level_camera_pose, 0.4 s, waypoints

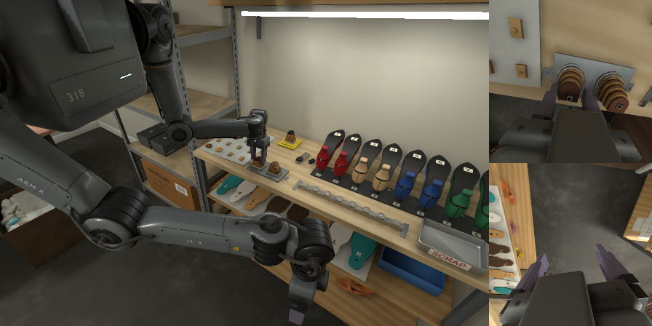R 110 583 262, 0 100 0, -36 0 -93, 94. L 43 636 911, 0 100 0, 79 0 -61, 48. Base. Camera 699, -2 59 81, 100 4 0
R528646316500600500464500407094 L511659478500600500579500439048 B500500500

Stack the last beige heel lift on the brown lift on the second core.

L510655478500600500579500439048
